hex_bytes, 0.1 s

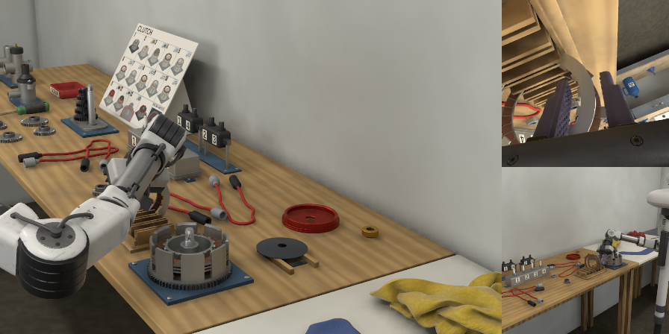R -253 566 1409, -47 75 47, -84 -21 -50, 31. Base. Camera 648, 0 33 94, 100 -1 0

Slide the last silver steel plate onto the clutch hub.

800800800800800800EDC800800800
